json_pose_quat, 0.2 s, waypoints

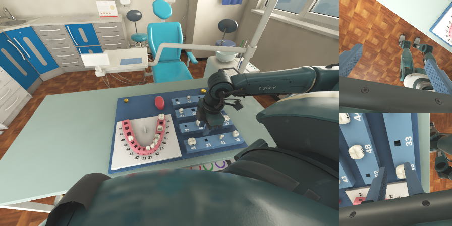R 281 -307 119, 0 1 -100, -96 29 0, 30. L 361 321 471, 0 0 -100, 0 -100 0, 110. Base. Head -30 48. Camera 97 -40 539, 58 -33 -74, -50 -87 0
{"right": {"position": [0.281, -0.307, 0.119], "rotation": [0.004, -0.597, 0.802, 0.003], "gripper": 0.030}, "left": {"position": [0.361, 0.321, 0.471], "rotation": [0.001, 1.000, 0.001, 0.000], "gripper": 0.110}, "base": [0.000, 0.000, 0.000], "head": [-0.525, 0.839]}

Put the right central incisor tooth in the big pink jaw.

{"right": {"position": [0.260, -0.354, 0.117], "rotation": [0.001, -0.590, 0.808, 0.001]}, "left": {"position": [0.361, 0.321, 0.470], "rotation": [0.000, 1.000, 0.001, 0.000]}, "head": [-0.522, 0.838]}
